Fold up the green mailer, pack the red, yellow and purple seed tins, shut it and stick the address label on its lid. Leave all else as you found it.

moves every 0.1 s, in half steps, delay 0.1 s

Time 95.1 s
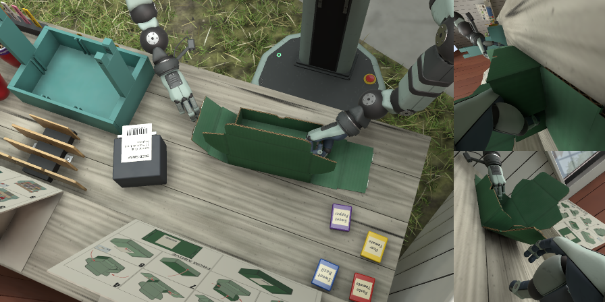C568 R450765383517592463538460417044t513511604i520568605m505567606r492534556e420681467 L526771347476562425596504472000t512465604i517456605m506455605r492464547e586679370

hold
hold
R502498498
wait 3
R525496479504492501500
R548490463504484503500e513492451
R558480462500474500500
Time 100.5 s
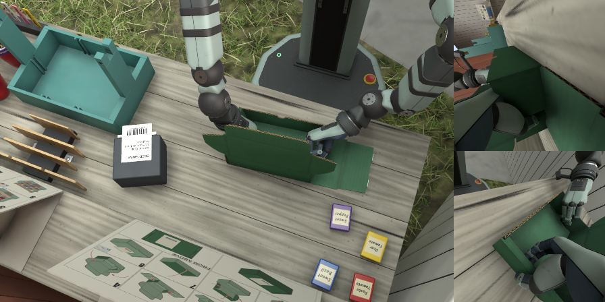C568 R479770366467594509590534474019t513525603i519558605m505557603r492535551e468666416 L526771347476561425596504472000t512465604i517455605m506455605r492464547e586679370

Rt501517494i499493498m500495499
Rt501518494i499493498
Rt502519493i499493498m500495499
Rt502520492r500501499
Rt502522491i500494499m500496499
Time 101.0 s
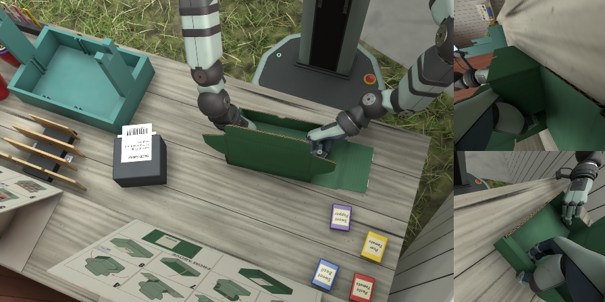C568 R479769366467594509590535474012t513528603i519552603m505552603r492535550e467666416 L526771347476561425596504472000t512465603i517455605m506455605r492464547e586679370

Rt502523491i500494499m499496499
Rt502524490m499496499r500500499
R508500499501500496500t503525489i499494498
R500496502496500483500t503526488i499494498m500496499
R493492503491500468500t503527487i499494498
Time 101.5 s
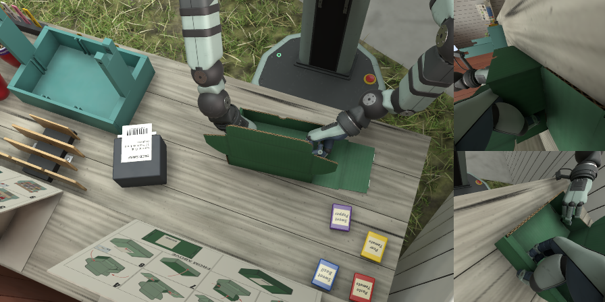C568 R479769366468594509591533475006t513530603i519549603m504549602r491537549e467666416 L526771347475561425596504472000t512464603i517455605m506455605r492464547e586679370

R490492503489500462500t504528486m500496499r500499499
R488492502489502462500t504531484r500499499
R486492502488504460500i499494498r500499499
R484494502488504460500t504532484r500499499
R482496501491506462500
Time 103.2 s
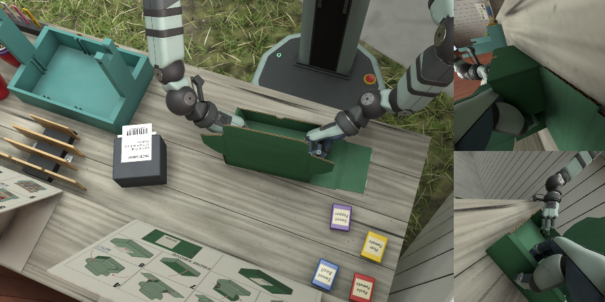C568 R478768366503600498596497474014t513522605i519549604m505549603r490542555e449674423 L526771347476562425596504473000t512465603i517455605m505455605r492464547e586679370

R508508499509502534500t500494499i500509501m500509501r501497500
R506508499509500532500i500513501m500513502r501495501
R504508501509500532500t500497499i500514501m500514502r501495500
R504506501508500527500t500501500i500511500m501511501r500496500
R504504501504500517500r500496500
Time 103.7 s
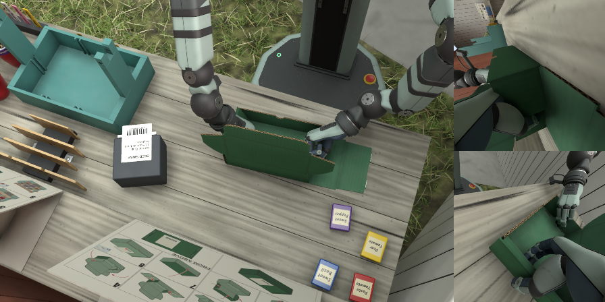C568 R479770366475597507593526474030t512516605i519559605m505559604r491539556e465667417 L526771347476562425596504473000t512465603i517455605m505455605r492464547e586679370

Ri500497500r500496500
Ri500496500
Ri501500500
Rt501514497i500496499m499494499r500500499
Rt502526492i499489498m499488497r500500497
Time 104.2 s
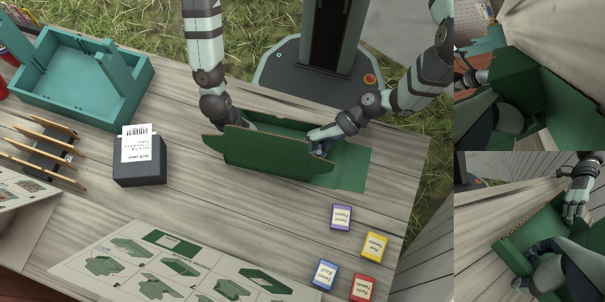C568 R479770366466594509590535474038t512516605i520566605m506568605r491534556e469666415 L526771347476562425596504473000t512465603i517455605m505455605r492464547e586679370

Rt504534487i498483497m499484496
Rt503526490i499485497m500487496
Rt503526489i499489498m500490498r500500498
Rt503526488i500492498m500493499r500500498
Rt503527487
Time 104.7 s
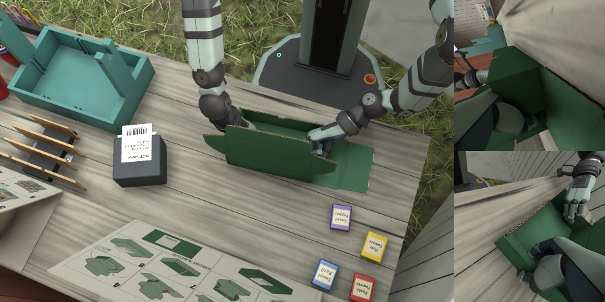C568 R478771366465593510590536475008t513530602i519551602m505551601r491535554e469666415 L526771347476561425596504472000t512465603i517455605m505455605r492464547e586679370

Rt504528487i500494499m500495499r500500498
Rt504528486m500494498r500500498
R506498499498500498500t503526487i499495499m500495498 L502514500t507472485m499515491
R506498499493500491500t503524489i499496499r500500498 L502510500498498498500t507474487i499514494m499514492
R504496501488498486500t503522490i499497499m500496499r500500498 L500504500502496498500t506476488i499513494m499513492
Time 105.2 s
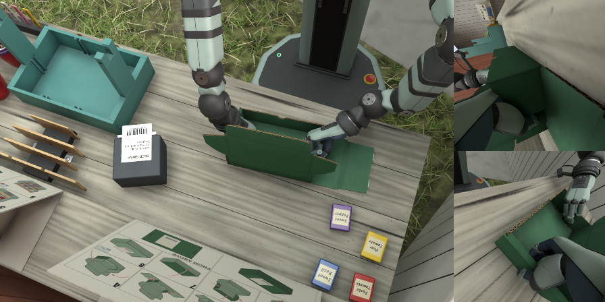C568 R478770366465593509590536475005t513531603i519549603m505550602r491536552e469666415 L526771347476561425596504472000t512465603i517455605m505455605r492464547e586679370

R498494500486498484500t502521491m500497499r500500498 L498500500504496499500t506477488i500512494
R496494501482500485500i500498499m500498499r500500498 L498498500502496498500t506477489m499512493
R494496501474500486500m500499499r500500498 L498498502t506478489i500511495
R495500503468500487500t501521491i500499500r500500498 L497498504500500500500t505478490
R495502503465500491500e456504522 Lm502511494
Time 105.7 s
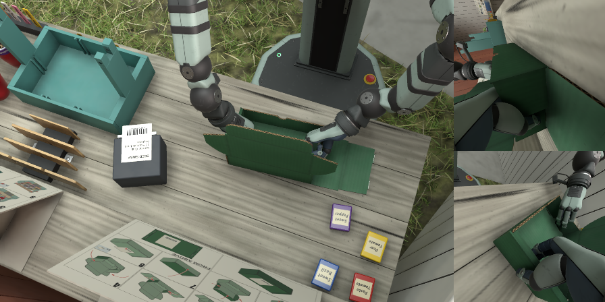C568 R478770365477597495594521473005t515531603i519549603m505548602r490539553e461665419 L527771346480564426597503476000t513465604i520456605m503455605r492464547e586677370

R498504502466500495500t499520491
R498504502468500497500
R498506502470500500500t497519492m500499500
R496510499467500501500i500499499
R496512497465500501500t496519492
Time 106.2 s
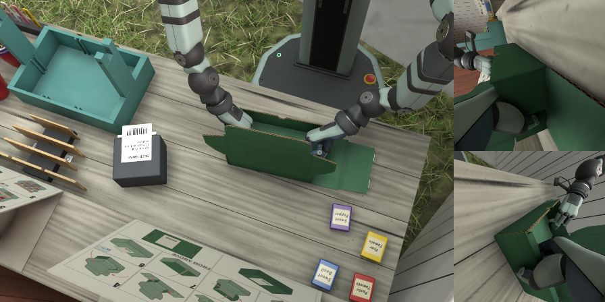C568 R478770365479593470595512471006t517530603i519550604m505549602r490541554e454664423 L526770346479564426597503476000t513465604i518455605m508455605r492464547e586676370

R496514499464498501500
R496516499463498503500
R496518501463500503500i500500501 Lt505479490
R496518501467500503500t496520491 Li499510496
R494518501477500503500m499500500
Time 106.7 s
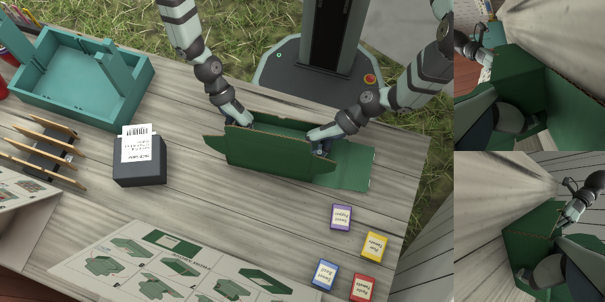C568 R478771364475576441595507469007t516529604i519550603m505549602r490542554e449669425 L526770347479564426597503476000t513465604i518455605m507455605r492464547e585676370

R494516501488500498500t496521491
Ri500497498
hold
Rt500520492
Ri500499500
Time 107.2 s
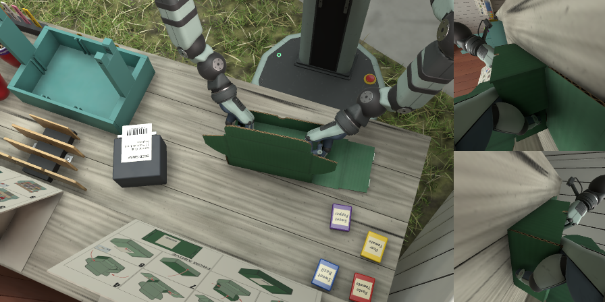C568 R478771364473570434595507468006t515529603i519548603m504549602r490542554e448672425 L526770347479564426597503476000t513465604i519455605m507455605r492464547e585676370

Rt500514495r501498499 Lt503485494i499507497m497508496
R496508501499498496500t500504499i499500500r500499499 L498502500502500498500t501495498i500502499m499502499
R498504500503498494500t499500500i500500499r500500499 Lt500501500i500499500m501500500
R500498500503498494500t499499500i500501500m500501500r500500499 L498498500502502498500m501499500
R502494500507498495500m500502500 L500496502504502499500t500501500i499499500
R504492501517496494500 L502496502m500499500
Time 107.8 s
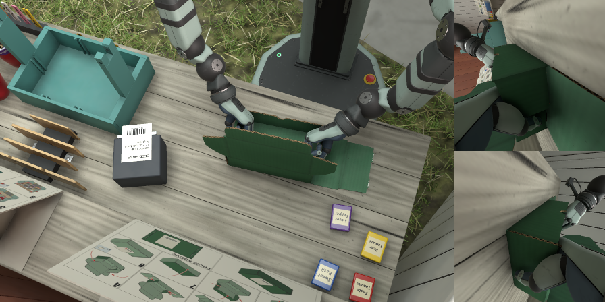C568 R478771364474572435595506469010t515527604i519549603m504549602r490542554e448671425 L526771346480565427597503475001t513467604i519454605m508454606r492464547e585675370

R504492501527494496500t500501499i500500499r500499500e514478498 L502488502504500501500t501503500i500496500m501497499
R504494503533494497500i500500499 L504464503506498503500t501507500i500493500m500491499r500501503
R502494502535494497500m500499500 L506436503511498506500t500511499i501490500m500489499r500501504
R500494500533494497500i500499500 L516418502521496511500t499512500i501488500m498489500r500501504
R500496500533494499500t498502500i500504502m501504503r501492501 L532414503530494515500t499512500i501488500m499490500r500501504
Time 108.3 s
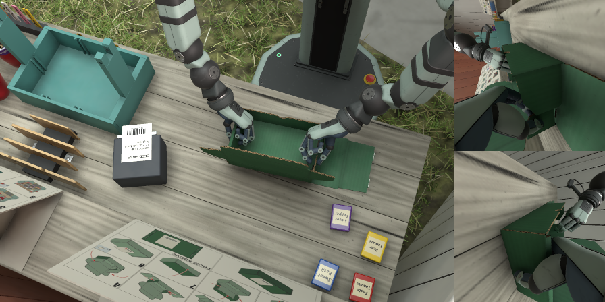C568 R478770364479585451596509474013t515526604i519552603m504551602r490542554e452666424 L526765347479569430597505476010t514472605i519449605m508449605r492464549e588667373

R502496500533494499500t498508498i500501501m501502502r501493500 L561428501534494515500t499511500i500487500m498489500r500501504
R502496500533494499500t499512497i500498500m500500501r501496499 L585450498534494515500t500508500i500492500m499492500
R500496500533494499500t500511497m500498499r500500498 L596472496536492517500r500501502
R502496500533494497500t500508498r500500498 L598490492536492517500
R500498502535496497500t500502500i500499500m500500501r500500498 L599506488534494517500r500500501
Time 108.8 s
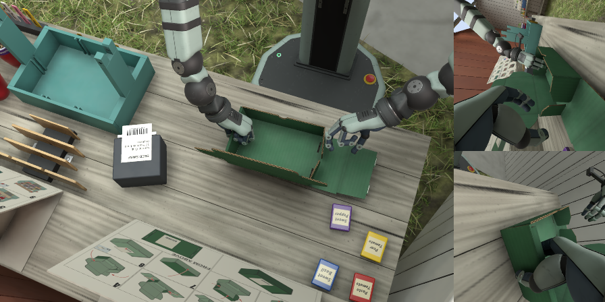C568 R478770364482596478598515483012t514528603i519554604m505552604r491536554e458666421 L541748347472583451596524486042t512487604i520433605m506433605r492466554e610654381

R500500502531496498500t500500501m500501501r500500498 L597520488534494517500t500501500e579544512
R500500502516496498500t500499500i500501500m500502501r500500498 L591530487534494515500e570556508
Rr500499499 L583534486534494515500
R497498504500500498500t499500500m500502501 L568530488534494517500
Rt499500500r501498501 L552522489530494515500
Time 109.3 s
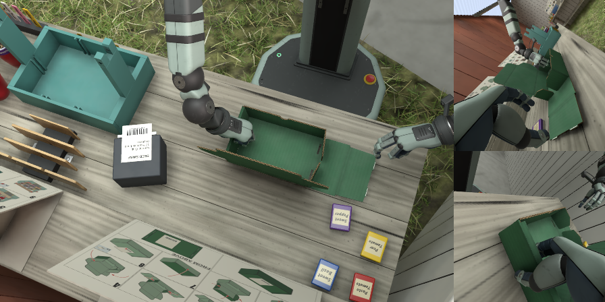C568 R479769365484599501598516491014t514527604i520555605m505552604r491536551e460671417 L569753344459589481590542505044t513489604i520432605m505433605r492466556e630666384

R500498502500500500500t499500500i500500501 L529512496519496507500
Rm500501500r500499502 L508502501
hold
Rt499501500
Rr500500501
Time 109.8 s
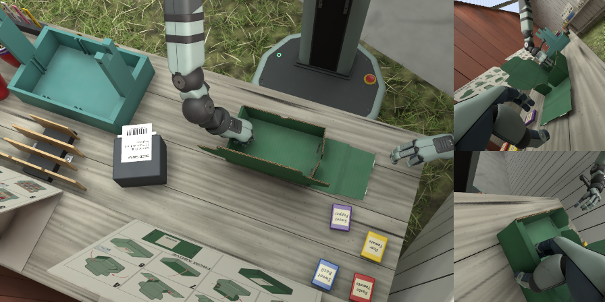C568 R479769365484599501598516491017t514525604i520556606m505554605r492534553e460671417 L576757343453588493587547514044t513489604i520432605m505433605r492466556e635674385

Ri500500499
R497500504t499501500
R497500506r500500501 L499496504
Ri500499500
hold
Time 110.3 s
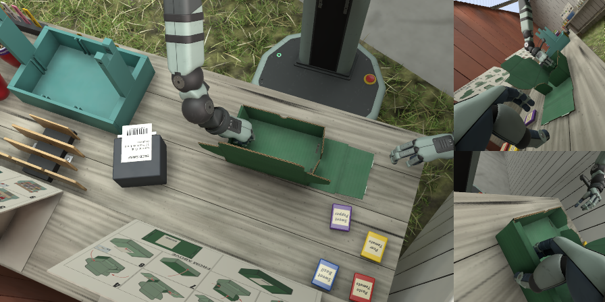C568 R479769365484599501598516491019t514524605i520557605m505554605r491534554e460671418 L576756343454588493587547514044t513489604i520432605m505433605r492466556e635673385

hold
hold
R499498506500504500500t500503499i500497499m500499500
R497498508500506500500t501513496i499491498m500494498r500500499
R497500510500506500500t503524491i498485496m500489496r500500498 L497498504
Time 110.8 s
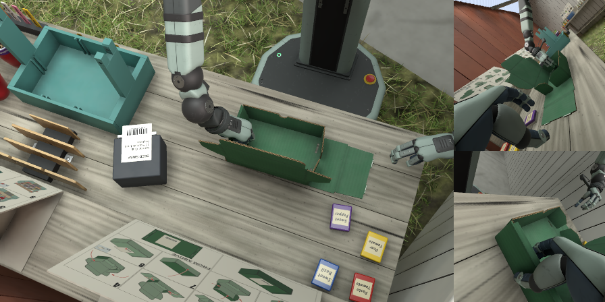C568 R479769365484599502598516490019t514524605i520557605m505554605r491534554e460671418 L576756343454588493587547514044t513489604i520432605m505433605r492466556e635673385

R497500510498506498500t504531485i498482493m499486493
R493498507496506487500t503526487i498486494r500500498
R489498506492502475500t502525488i498485494m499491496r500500498
R487498506489500468500r500500498
R487498506489500468500i499484494r500500498 L496500499
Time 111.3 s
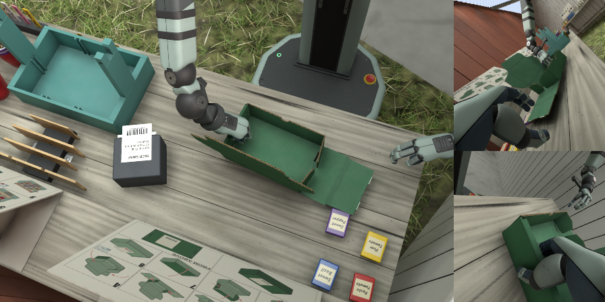C568 R478769367494600500599506485003t516532603i518551604m504546602r491535553e454672421 L576756343454588493587547514044t513489604i520432605m505433605r492466556e635673385

R489500506488500470500t501526487i499482493m501492496r500500498 L490514488500506502500
R489500506490500472500 L481528479500510502500
R493500505495500481500 L473536488500508500500
Rt499526487i500482492r500500498 L465532505
L453518517
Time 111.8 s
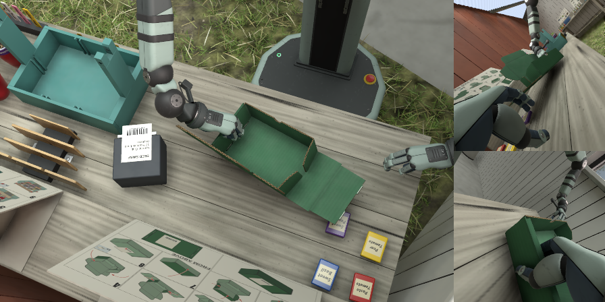C568 R476769368518598491597481486002t517533603i517551605m505545603r491536551e443682427 L573761340453588495587548510044t513489604i520432605m505433605r492466556e631680381

R501498504500500502500 L444504522
R506498501504500513500t497526486r500501498 L444492520499504504500
R510498497509500524500 L449482517499510508500
R512496498510500530500 L451478515499516508500
R512498500509500532500 L449474515499518508500
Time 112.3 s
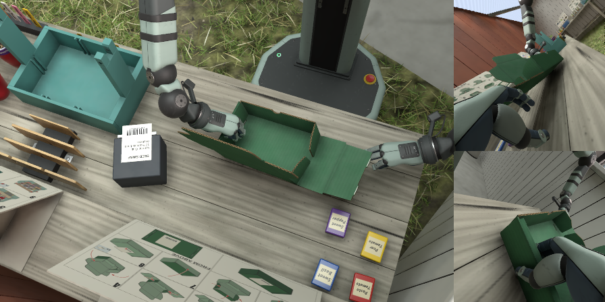C568 R476769367510599494598489485003t517532604i520550604m505546603r491537549e447678424 L558763344450587496586550506044t513489604i520432605m505433605r492466556e625681377

R510504499509500532500t498528485i497485493m499492496r500500498 L447474515501516510500m500499501
R508506499510500528500 L449478517501514510500
R506506501507498519500 L466486511
R502502500 L487492504
R500500502500500502500
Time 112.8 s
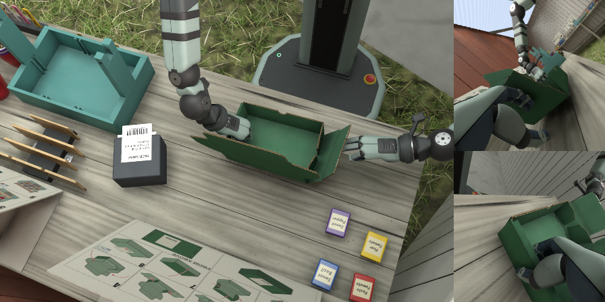C568 R478770367486599502598515485004t516531604i521549604m504546602r491537547e459671418 L546758347444583504582556495044t513489604i520432605m505433606r492466556e619681374

hold
hold
R502500502503498507500
R504500501504500511500 L495498503
R504500501504500513500 L478494509m499498499
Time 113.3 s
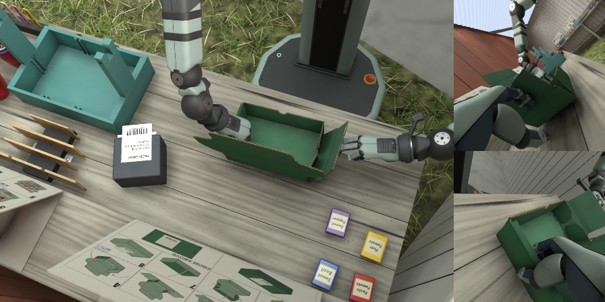C568 R478770367483599503597517485004t515530604i521549604m504546603r491537547e460670418 L545757347444583503582556495044t513489604i520432605m505433606r492466556e619681375

R504500501504500513500 L459490516500502500500
R502500502505500509500 L447492518499514504500
L443498514501528506500m500498500
Rt500529485i495485493m500493497r500499500 L446508510500534502500m501500500
L450516511499532496500i500498501
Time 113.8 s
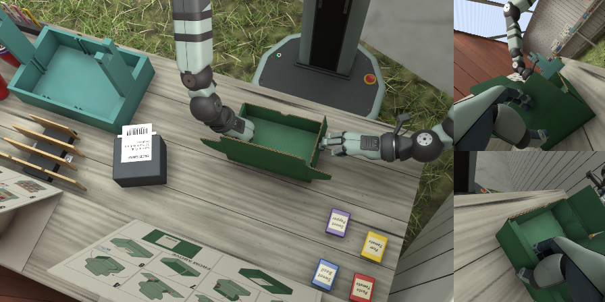C568 R479770367475597506596525486004t515530604i521548604m504546603r491537547e465669416 L537756350443581507581558489044t513489604i520433605m505431605r492466556e612683372

L458518512496524485500i500496501
L468516511492516475500i501494501m500501501
R502498500 L478512509489508468500
L487510508487502466500
R502498500498500500500 L491510507487500464500i500501500
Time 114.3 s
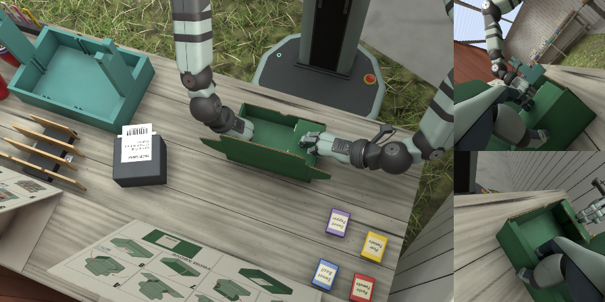C568 R478771367475597506596526486003t515530604i515547603m504546603r491537547e465669416 L526760352456588517583547469044t513489604i520432606m505433605r492466556e597681369

L493508505487500466500m500499501
R500498500498500498500 L495506503491500478500m500499500
R500498502497500493500
R498498502497502493500
R498498502497502493500t499529485 L502500502
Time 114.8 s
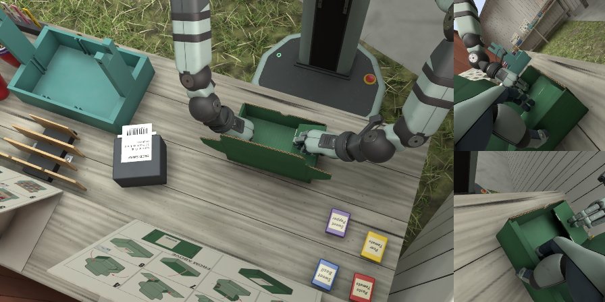C568 R479771367477597505596524486003t515530604i515547603m504546603r491537547e464669416 L525762353480598507591521465045t513489604i520432606m505432605r492466556e587670372

hold
Lm500501501
hold
hold
Lm501502500
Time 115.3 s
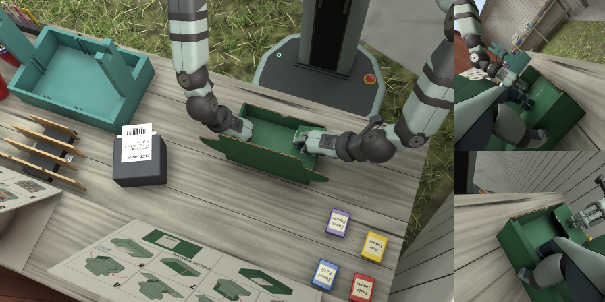C568 R478771367479598505597522486003t514530604i515547603m504545603r491537547e463669417 L525762353480598507591521465045t513489604i520432606m505431605r492466556e587670372

L497502504497500492500t500496500i500503500m500504500
L491508505491500478500t500495500i500505499m500506499
Rt498530484 L489514504489500468500i500505500m500500499
L493518503487500464500t500501500i500505500m500498500
L495520503487500464500t500499500i500499500m500500501
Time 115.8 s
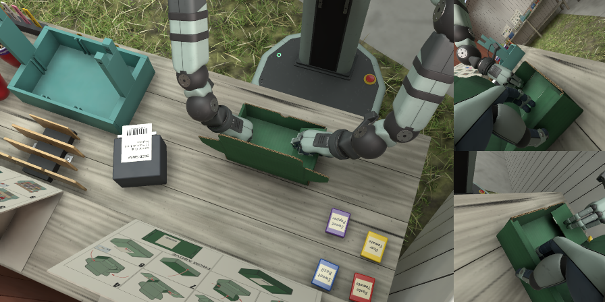C568 R478771367479598505597522486003t514530604i515547603m504545603r491537547e462669417 L524764353493600502593507465039t512487604i520436605m505435605r492466556e580666374

L497520504487500466500t501493500i499502500m500505500r500500499
L502520502487500466500t501492499r500500498e442494522
L502516500487500466500t501492499i500503500m500504499
R502498502496502497500 L500510502488500472500t500492499i500504500m500504500r500500498
Rt497529484i502486493m500494498 Lt500492499i500505499m500504499
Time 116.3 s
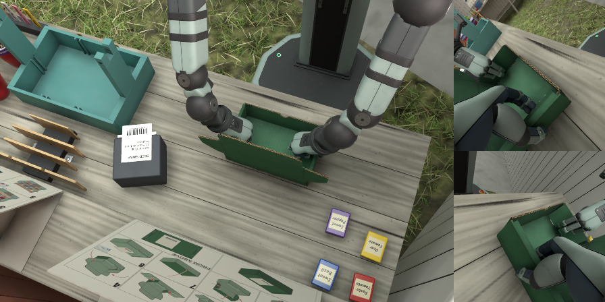C568 R478771367479598505597522486003t514530604i515547603m504545603r491537547e462669417 L525768352523597492591476466034t513484604i519438605m505437605r492466554e564662380

R502498500 Lt500491499m500504499r500500498
Lt500490498i500505499m500504499
Ri500488494 Lt500489498i500505499m500504499r500499499
Lt501489498i500506499m500505499r500499499
Lt501488498i499506499m500505499r500499499
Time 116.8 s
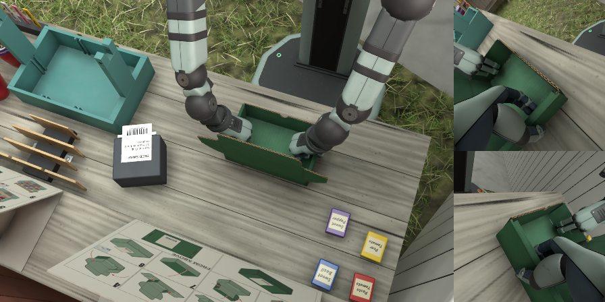C568 R478771367479598504597521485003t514530604i519547603m504545603r491537547e462669417 L525769352532594488588466467026t512480604i520442605m505441604r492466552e560661382

Ri498489495m501496498 Lt501486497i499506499r500500498
R504498503500498498500 Lt501486497m500504500r500500498
Lt500491498i500502499m500501500r500500498
Lt500489497i500503499m500502500r500499498
Lt501483495i500506498m500504498
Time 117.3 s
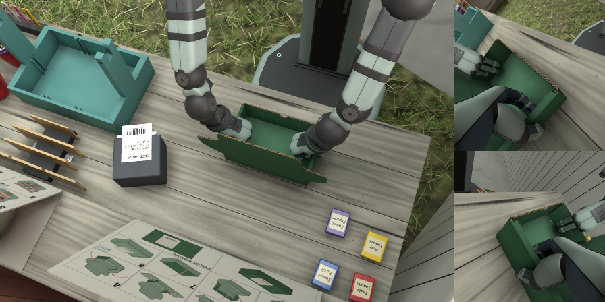C568 R478771366480598503597521485004t515529604i520547603m505545603r491537547e462669417 L526769352532594488588466467020t513478604i519446604m505445604r492465549e560661382

Lt501482494m500505498
Lt501480494i499508498m500507498
Lt501480493i499508498r500500501
Lt502479493m500506499
Lt502477492i499508498m499507498
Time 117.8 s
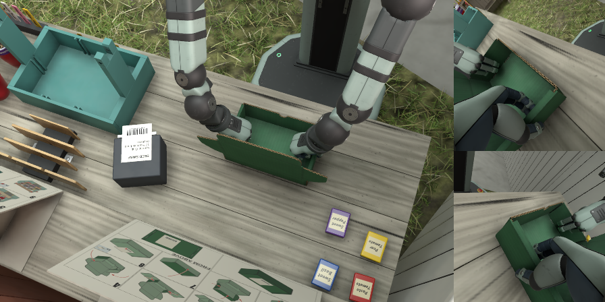C568 R478771366480598503597521485004t514529604i520547603m506545603r491537547e462669417 L526769352532594488588466467015t513476603i520449604m505447603r492464548e560661382

Lt502476491
Li499508497m499507497r500500499
Lt502475490i498509497m500507497
L493500505t502473489i498511496m500508497
Lt503473488m500508497
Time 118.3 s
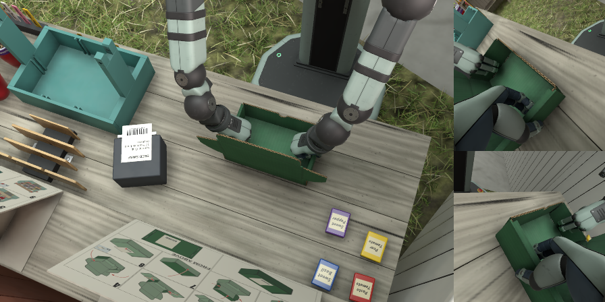C568 R477771367480598503597521485004t514529604i520547603m506545603r491537547e462669417 L526769352532594488588466467010t513473603i520451603m505450603r492464548e560661382

L497496504504500513500t503472487i499511496m500508497r500500499
L504492501510500528500t503472486i499510496
Rt498531484m499496498 L508490499513502536500t503472486m500507497
L508490499515502539500
L506492499515500537500t503472486
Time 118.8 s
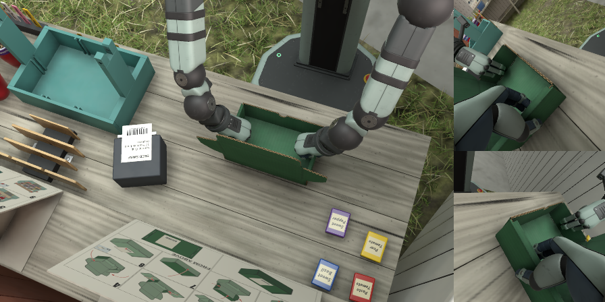C568 R478770366480598503597520485004t514529604i520547603m505545603r491537547e462669417 L527768352517598493592481465004t513471603i520454603m505453603r492463547e569662378

L507494497515498537500t503471485i498508496m499505498
L508496497513498534500i498507497m499504499
L508498497512498530500m500503499
L506500499509498520500t503470484m500504498r500501499
Lr500501499
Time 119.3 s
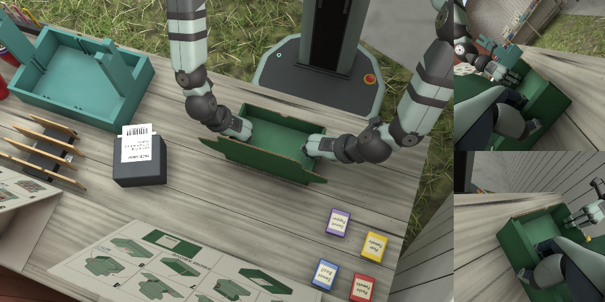C568 R478770366480598504597520485004t515529604i521547603m505545603r491537547e462669417 L527767352489599503593511464005t513472604i519455603m504455603r491463548e585671372

Li499508496
hold
Lt502472487i499507497m500504498
L500504502495496495500t501474488i499506497m500502498
L496508501482496487500t501476489i499505498m500501499
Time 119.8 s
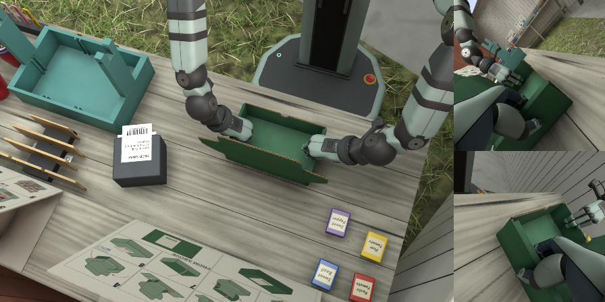C568 R478770366480598504597520485004t515530604i521547603m505545603r491537547e462669417 L528767351484599505592517464005t513472603i519455603m505454603r491462548e586672371

L494510501474496484500t500477490i500504498
Rt499531484i497488494 L493510503470496487500t500478490
L495512503467496491500t500479491
L497512504466496495500t500480491m500502499
L498512502467498501500t499481492
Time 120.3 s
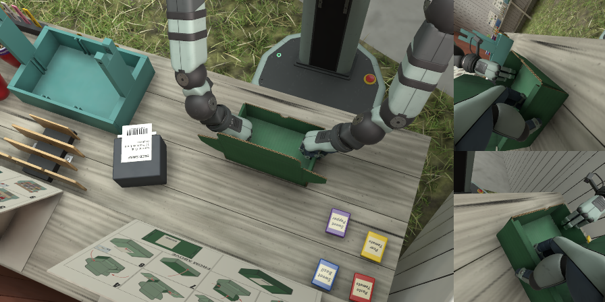C568 R478771367480598504597521485004t515530604i520547603m505545603r491537547e462669417 L527768351495597477594496466004t513470603i520454603m505453603r491463547e577663376

L498512500471498508500t500482492
L498514500470500510500
L498516498470500512500
L498516498470500512500t503483493m500506497
L498518500468500511500
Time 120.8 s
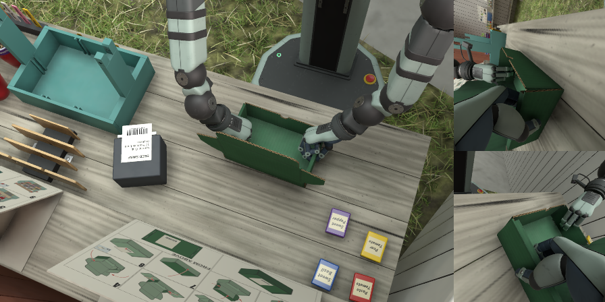C568 R478770367480598504597520485003t515530604i520547603m505545603r491537547e462670417 L527769350488586451595495468004t511470603i520454603m505452603r491463546e575661377

L498520498468500511500
L500524498470500512500e515552478
L502524498479500507500
L502524500488500502500m499504498
L502524500
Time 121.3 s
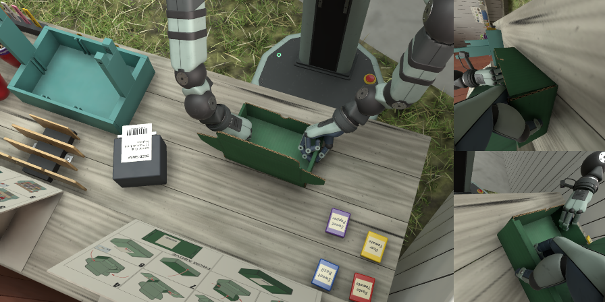C568 R478770367480598503597520485003t515530604i520547603m505545603r491537547e462670417 L526769349482571432595496470005t514471603i520454603m506453603r491463546e578668373

hold
hold
R502498498502498500500t498520492i498492496m500498499 L502520500t501489496i499502499m500502499
R502498500t499503499i500499500m500499500 L502516500t500498500i500501500m500501500
Rt500499500i500501500m500501500 L502510500t500501500i500499500m500499500r500500501
R502496502 L502506500r500500501
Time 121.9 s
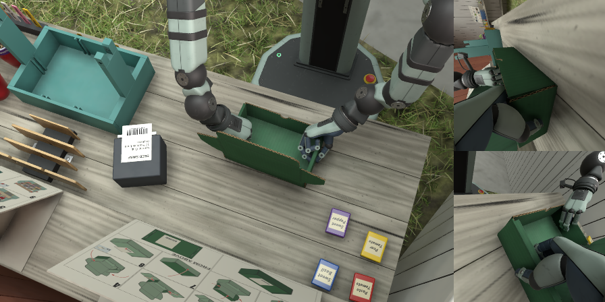C568 R478770367480598504597521486004t516529604i520548603m505545603r491536547e462670417 L526769349482570431595495470006t514472603i519454603m505453603r491463546e578668373

Rt499500500i500501500m500502500 L502502502t500500499i500499500m500498500
R500496502500502500500t499500500i500501500 L500496502500502502500t500500499i500499500
R500494502502512500500t499497499i501504500m500504500 L500490500506502501500t500503500i500496500m500496500
R500490502502522498500t498492499i500510501m500510501r500499504e485498508 L500480498512504500500t500509501i500489501m500490501r500501502
R500488502504526499500t497488499i501516501m500514501e480500509 L500466498523504495500t499512501i500485502m500486502r501502506
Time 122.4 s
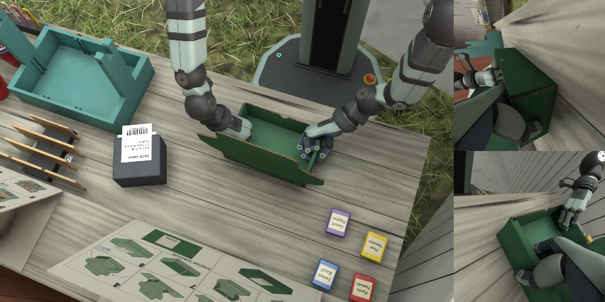C568 R478770367480598506596521482010t516526605i520551604m505547603r491536547e462669418 L526769349481571432595496469010t514474603i520452603m505451603r491463547e578667374

R498488502502526498500t497484499i501520500m500518501r500499504e484496510 L500454500531504492500t499513501i500484502m500485502
R497474504495516493500t497486499i499513500m501518500r500499504 L500442500536502491500t499508501r501502506
R497456504486506488500t499494500i499505500m501515500r500499504 L504438503534502489500i500494500
R499442506486502484500t500500501i499498501r500499504 L507446507527498492500m500497500
R501436510490500484500m500502500 L512458512523494497500r500500501
